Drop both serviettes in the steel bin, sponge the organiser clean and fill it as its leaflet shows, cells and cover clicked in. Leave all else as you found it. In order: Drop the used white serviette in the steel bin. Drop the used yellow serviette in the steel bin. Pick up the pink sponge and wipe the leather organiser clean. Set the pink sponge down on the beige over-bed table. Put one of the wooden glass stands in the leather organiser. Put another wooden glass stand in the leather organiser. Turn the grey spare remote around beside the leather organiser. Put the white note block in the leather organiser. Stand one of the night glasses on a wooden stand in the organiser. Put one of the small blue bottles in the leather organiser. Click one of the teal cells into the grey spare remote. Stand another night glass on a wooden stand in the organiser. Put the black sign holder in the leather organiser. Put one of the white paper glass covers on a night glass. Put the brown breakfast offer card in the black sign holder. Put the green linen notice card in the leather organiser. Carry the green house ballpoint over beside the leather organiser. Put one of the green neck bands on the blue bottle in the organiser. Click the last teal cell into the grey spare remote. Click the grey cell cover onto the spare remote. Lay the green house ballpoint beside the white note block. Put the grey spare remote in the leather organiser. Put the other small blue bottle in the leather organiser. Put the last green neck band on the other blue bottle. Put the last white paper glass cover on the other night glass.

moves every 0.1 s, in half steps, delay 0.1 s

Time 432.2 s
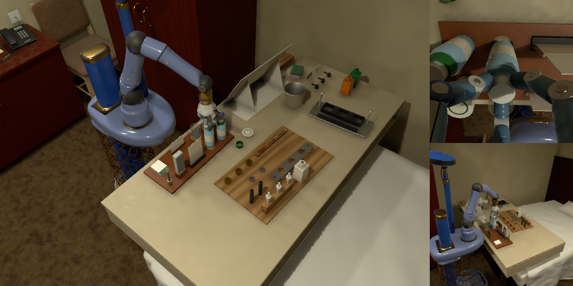C548 R475826567501600500406501466022t500482646i517509646m483510646e408720587

hold
hold
R502504499
R503508497502500499500
R504512494
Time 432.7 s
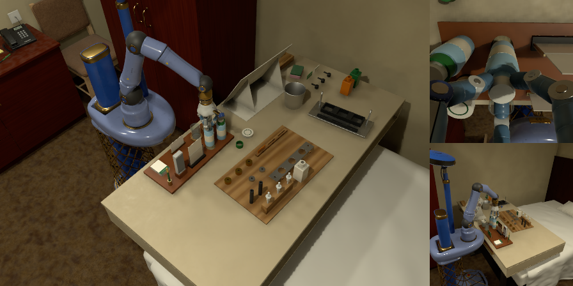C548 R475826567501600500406501466022t500482646i517509646m483510646e408721587

R504512494502500499500
R503510497
R502508499
R500504500
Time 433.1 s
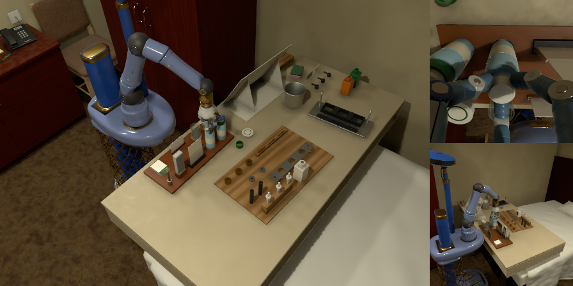C548 R476829566501600501406502466022t500482646i517509646m483510646e410721585

hold
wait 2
R498502501
R498508501
R500510500
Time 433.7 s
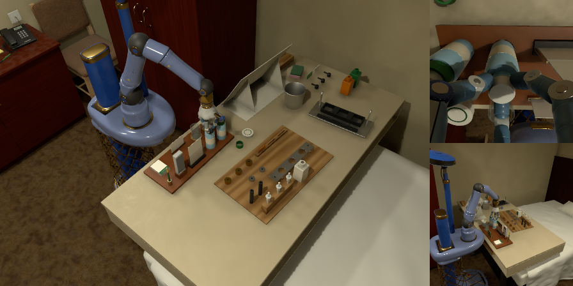C548 R476830566501600501406502466022t500482646i517509646m483510646e411722585

R502510499
R500508500
R498508501
hold
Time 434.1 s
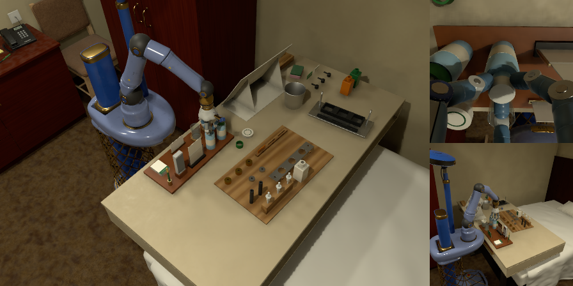C548 R476832566501600501406502466022t500482646i517509646m483510646e412722584

R500498500
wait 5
R500500500t500519490i477488486m523485485
Rt500509496i489494495m511493495
Rt500499500i500500501m500500501
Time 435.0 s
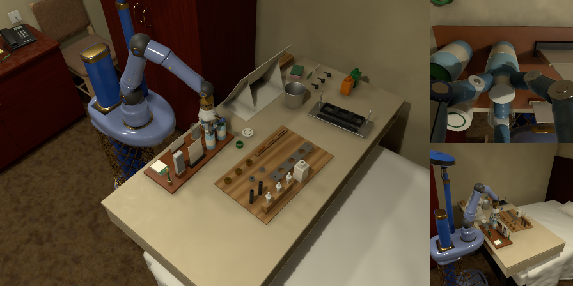C548 R476832566501600501406502466022t500482646i517509645m483510646e412722584

Rt500499500i501500500m499501500
Rt500499500i501501500m499501500
Rt500499499i501501499m499501499
Rt500497499i503502499m497502499
Rt500491500i507504500m493504500
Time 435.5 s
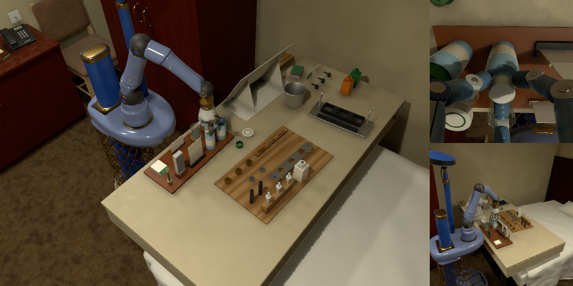C548 R476832566501600501406502466028t500479646i519511646m480512646e412722584

Rm495503500
Rt500495501i504503501
hold
hold
R500494500
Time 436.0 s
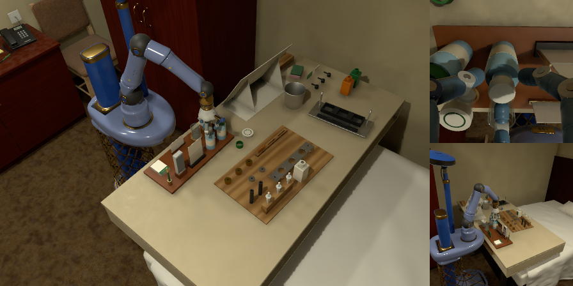C548 R476832566501600501406502466042t500471647i525515646m475515646e412722584

R500488500
R502480499501498502500
R507474501501494502500t500497500i503501500m497501500
R520468502500484500500t500494500i505502500m495503500
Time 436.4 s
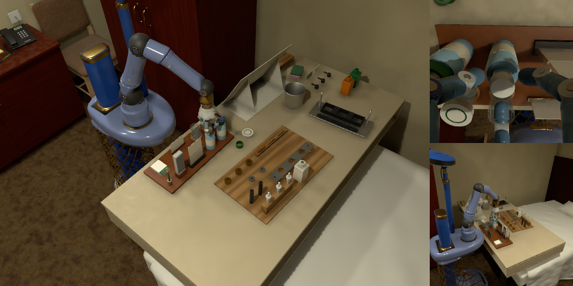C548 R477829566501600501406501465042t500471647i525515646m475515646e411722585

R537470504500472500500t500495500
R553484505500458500500i503502500
R565500504500448500500
R572522506500442500500
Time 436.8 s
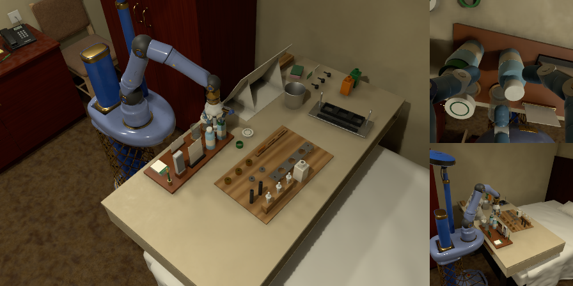C548 R485825567500600501418501443053t500466647i530517647m470517646e414723584

R578544508499440498500
R578562508499440498500
R573572507499440498500
R564568507499448498500
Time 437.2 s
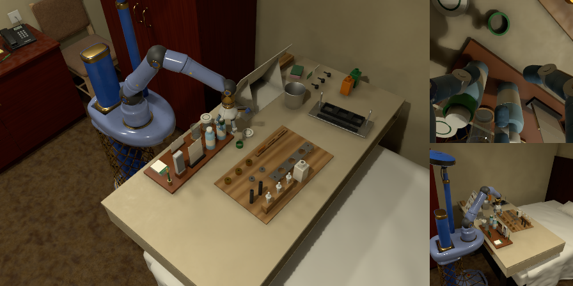C548 R502835568499600501450500413053t500466647i530517647m470518646e429733578

R553558505499458498500
R536542502501470497500
R522526501501480497500
R511512500
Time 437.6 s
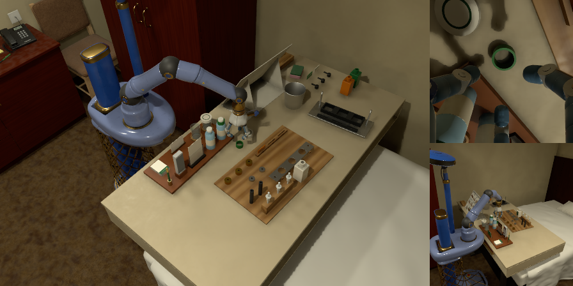C548 R512846569499600501477501403053t500466647i530517647m470518646e441744574

hold
R500500500499500498500
hold
hold
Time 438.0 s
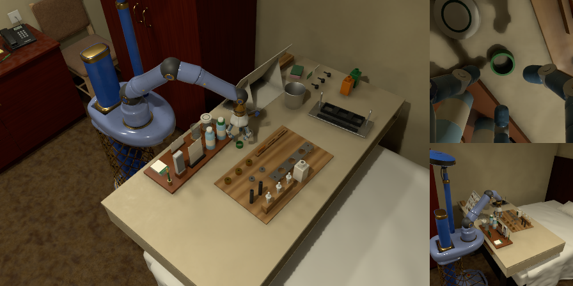C548 R513847569500600500480500402053t500466647i530517647m470518646e442746574

R500510500
R500524500
R501544497e513520490
R501558497499500498500e517526488
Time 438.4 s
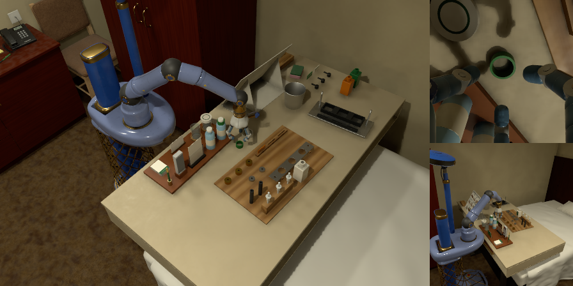C548 R513850569500600500479500402053t500466647i530517647m470518646e442747574

R501560497e518528492
R502550499e516524497
R500536500e512516497
R499520498
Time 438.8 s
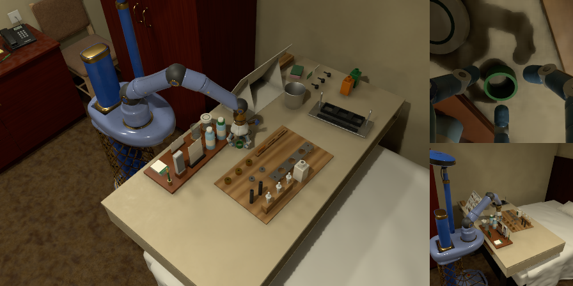C548 R513862569500600500480500402053t500466647i530517647m470518646e446752572

hold
R500502500
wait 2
Rt500503500i498499500m502499500
Rt500506500i496497500m504498500
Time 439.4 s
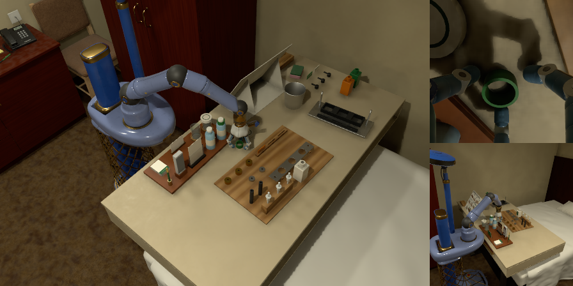C548 R513864569500600500480500402053t500466647i530517647m470518646e447754572

hold
Rt500506500i496498500m503498500
Rt500506500i496498500m503497500
Rt500506500i496498500m503498500
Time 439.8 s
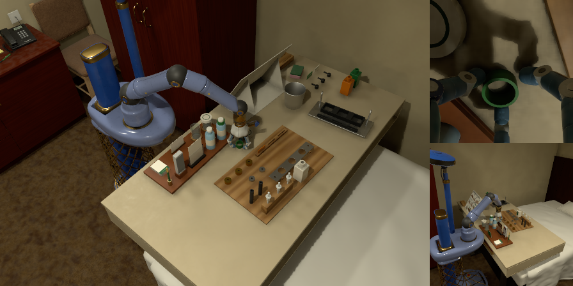C548 R513864569500600500480500402042t500473647i526515647m474515646e447754572

Rt500506500i496498500m504498500
Rt500506500i496498500m504498500
Rt500503499i497498499m502498499
Rt500506497i492495496m508495497
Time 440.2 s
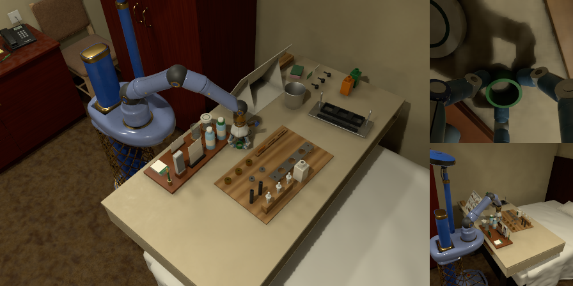C548 R513864569500600500480500402035t500478648i523514647m476514647e447754572

Rt500510495i486492493m513492494
Rt500511495i486492494m514492494
Ri487492494
Ri488492495
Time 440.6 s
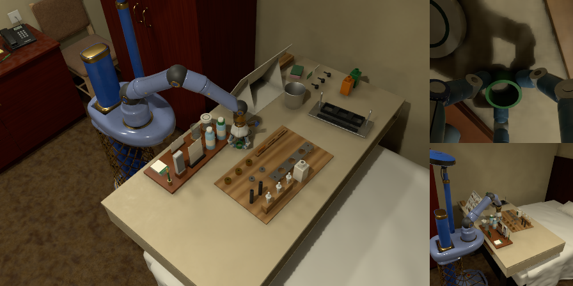C548 R513864569500600500480500402033t500479646i522513646m476513646e447754572

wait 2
R500494500
R498488501
R496476500
R488462498
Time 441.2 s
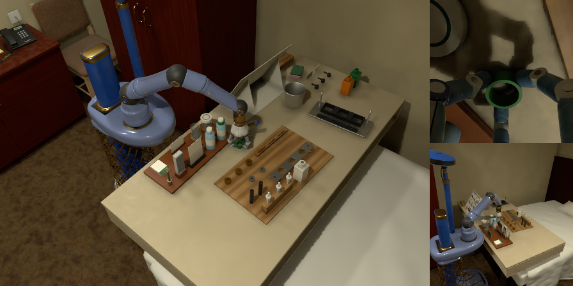C548 R513863569500600500480500402033t500479646i522513646m477513646e447753572

R478442499498502501500
R469426498498504501500
R457414497500506500500
R450408496503508501500
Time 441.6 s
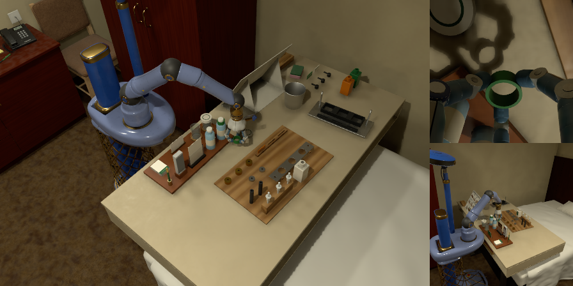C548 R509851569501600499478499402033t500479646i522513646m477513646e440744573

R441406495501508502500
R435408496501508502500
R426424495501510502500
R418442492501512502500
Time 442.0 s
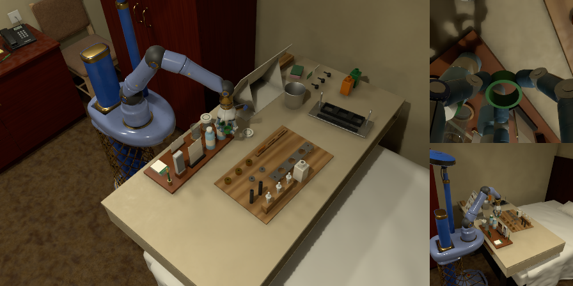C548 R497832568501600500472500404033t500479646i522513646m477513646e425731577

R422466492501510502500
R432484495502510504500t500509496m514494494
R448496496
R465502495501504502500
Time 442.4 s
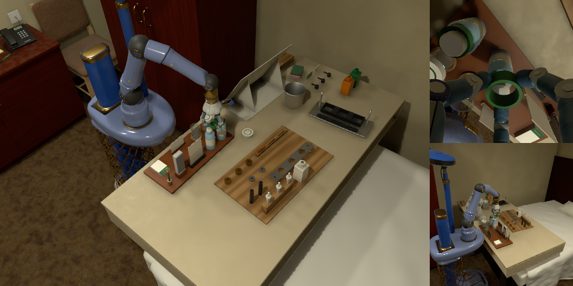C548 R481824567501600500465500406033t500479646i522513646m477513646e410722583

R484502498
R495502498
hold
R500500500
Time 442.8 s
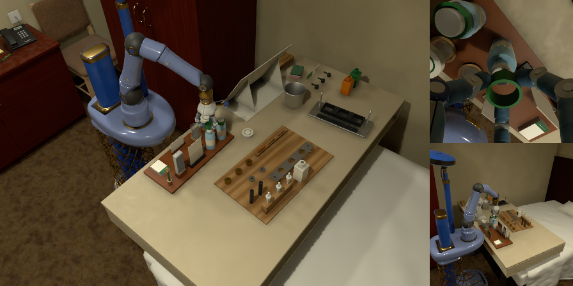C548 R476824566501600500463500407033t500479646i522513646m478514646e407721584

hold
R501500502
R502502504
R502504505
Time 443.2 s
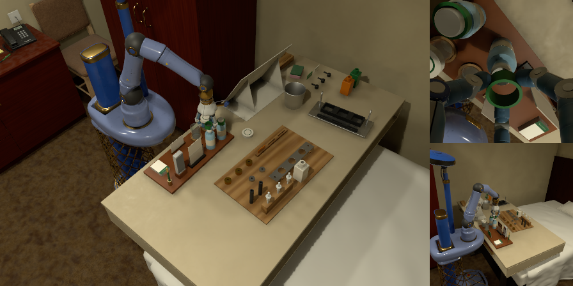C548 R476824566501600500463500407033t500479646i522513646m478514646e408721584

R502506504i486493495m513492495
R501508502
R500508500
R500506500
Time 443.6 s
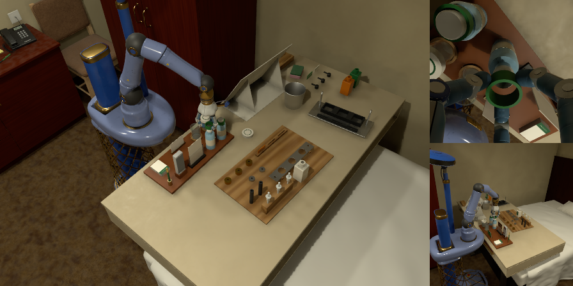C548 R476825567500600500463500407033t500479646i522513646m477513646e408721584

hold
hold
hold
R502500499
R502502499
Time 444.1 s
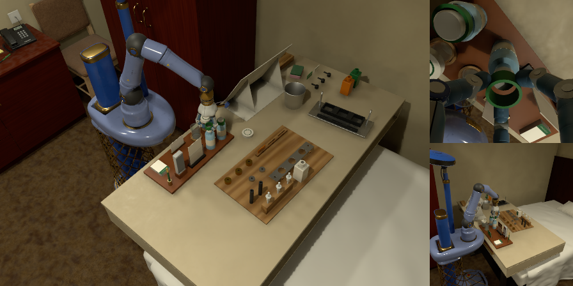C548 R477826567501600500463500407033t500479646i522513646m477513646e409721584

R502506499499500503500
R500510500
R501512502500500500500
R500510500
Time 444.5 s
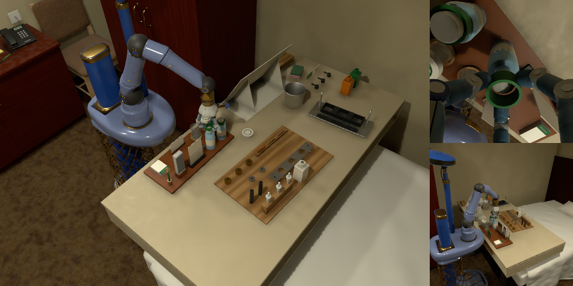C548 R477828567499600500463500407033t500479646i522513646m477513646e410722583

R500508500
hold
hold
hold
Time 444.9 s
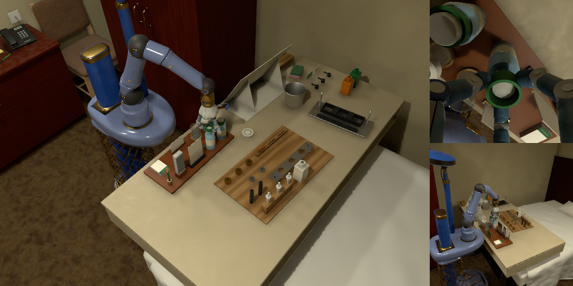C548 R477829567500600500463500407033t500479646i522513646m477513646e411722583

R499506498e500502491
R499514498
R500520500
R498520501
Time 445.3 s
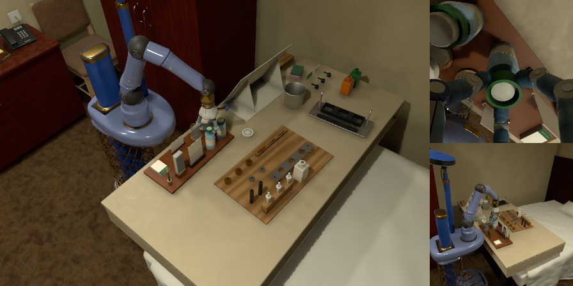C548 R477831567500600500463500407033t500479646i522513646m477513646e411723581

R498516501
R500510500i487492494m514494494
hold
hold
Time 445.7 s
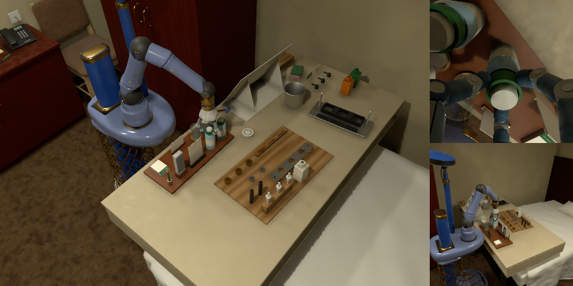C548 R477834567500600500463500407033t500479646i522513646m477513646e413723580

hold
Rt500505498i493496497m507496497
Rt500501500i499500500m500500501
Rt500499500i501501500m499500500
Rt500498500i501501500m499501500
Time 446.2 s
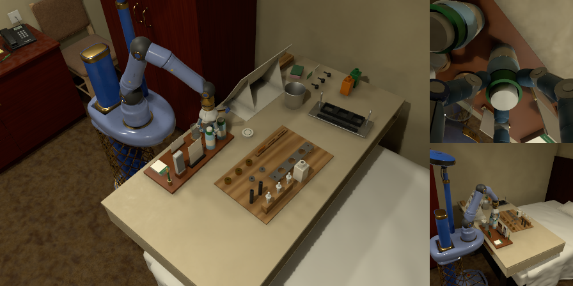C548 R477834567500600500463500407035t500478647i523513647m476514647e413723580

Rt500498499i502501499m499501499
Rt500497500i502501500m498501500
Rt500490500i506503500m493504500
Rm494503500
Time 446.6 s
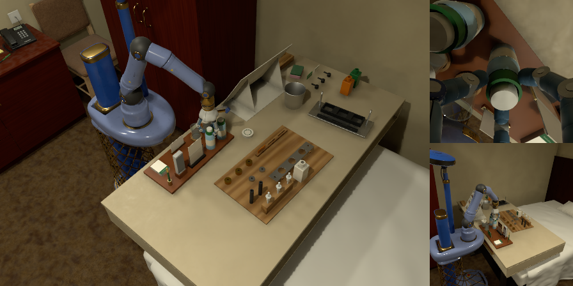C548 R477834567500600500463500407040t500475646i525515646m474515646e413723580

Ri504502500m497502500
hold
Rm501499500
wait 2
R500494500
R500486500
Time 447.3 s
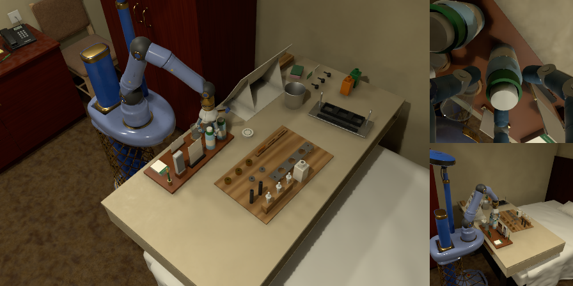C548 R477834567500600500463500407052t500466646i530517647m470517646e413723580

R503476501500498500500
R506470504500496500500t500497500i502501500m497502500
R515464509500490500500t500491500i507504500m493504500
R528462514500484500500t500489500i509505500m491505500
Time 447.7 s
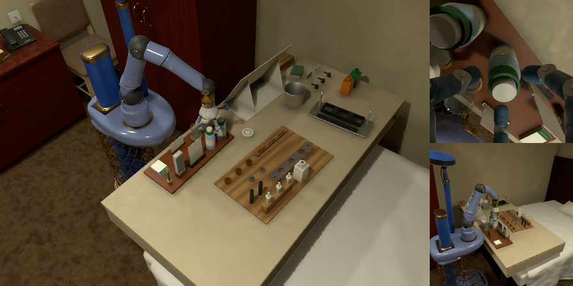C548 R478830567500600500465500406053t500466646i530517647m470517646e411722582

R542470521500476500500m493504500
R556480528500468500500
R569498533500460500500
R580514537500454500500
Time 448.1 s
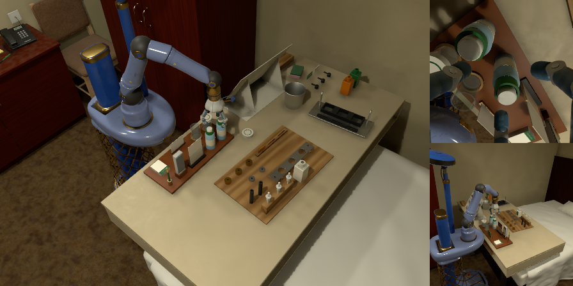C548 R486823572500600500481500402072t500455646i538522647m462522646e414724582

R588534542502450499500
R591548543502448499500
R591562543501448497500
R586570541501452497500e581576491
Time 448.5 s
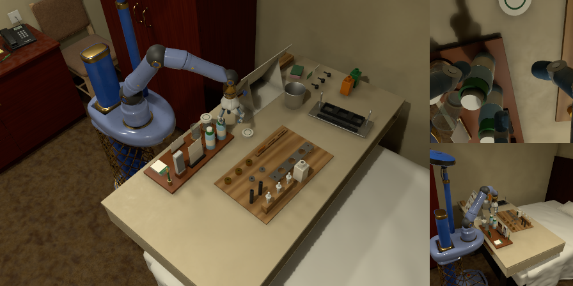C548 R505830580499600500518500402073t500455646i539522647m461522646e431734578

R572568536500458496500e570572496
R560560528498464496500
R544542520499474498500
R528526514501484497500
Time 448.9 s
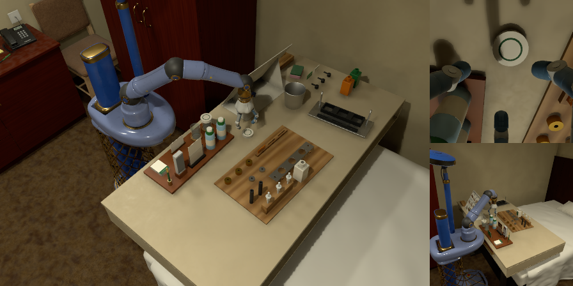C548 R521844588499600500548500412073t500455646i539522647m461522646e447750578

R513512505501492497500
hold
R500500500
hold
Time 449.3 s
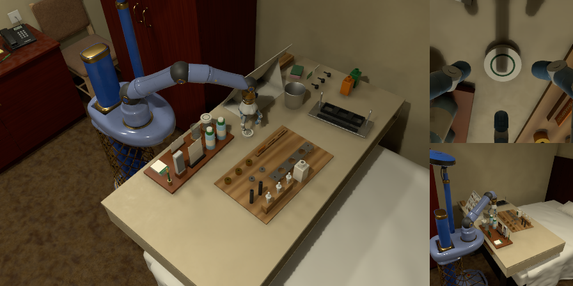C548 R525847590500600500555500416073t500455646i539522647m461522646e450754578

R500502500
R499510498
R499524498
R501544497
R503560497499500498500
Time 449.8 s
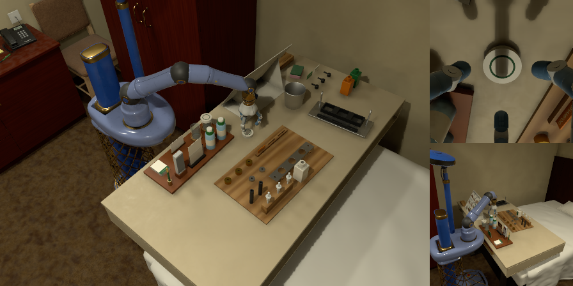C548 R524850589500600500555500416073t500455646i539522647m461522646e451755578

R501562497
R499552498
R499536498
R499522498
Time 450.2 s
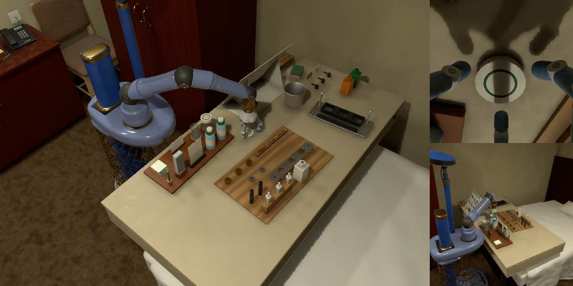C548 R525862589500600500555500416073t500455646i539522647m461522646e454761578

R500508500
hold
hold
Rt500505500i496498500m504498500
hold
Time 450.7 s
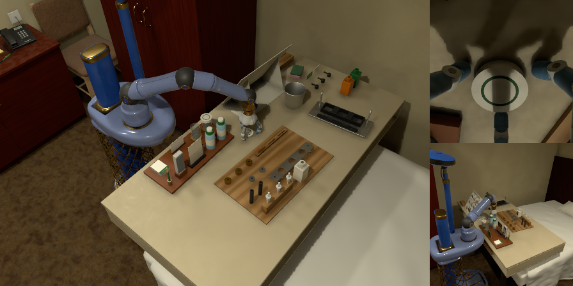C548 R525865589501600500555499416074t500455646i539522647m461522646e455762578

Rt500505500i496498500m504498500
Rt500505500i496497500m504498500
Rt500505500i496497500m504498500
Rt500505500i496497500m504498500
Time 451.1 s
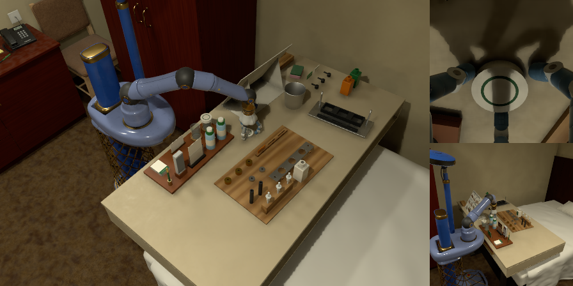C548 R525865589501600500555499416064t500461646i535520647m465520646e455762578

Rt500505500i496498500m504498500
Rt500505500i496498500m504498500
Rt500501500m502499500
Rt500504498i493496498m507496498
Rt500505498i492495498
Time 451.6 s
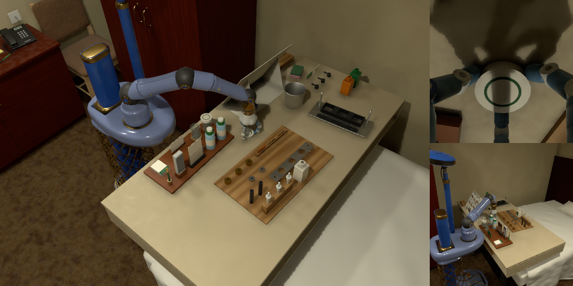C548 R525865589501600500555499416057t500465647i532518647m468519647e455762578

Rt500506498i492495498m508495498
Rt500506499
hold
hold
R500496500
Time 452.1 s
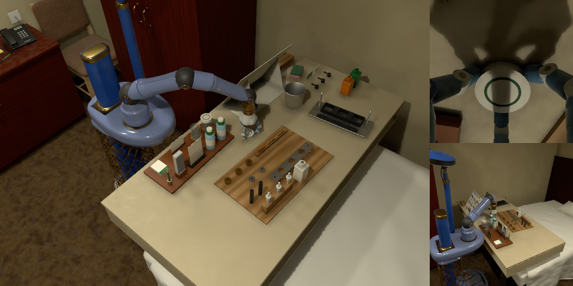C548 R525865589501600500555499416054t500466646i531518647m469518646e455762578

R497488499
R493472499
R487456499500498500500
R475438498500496500500e469456489
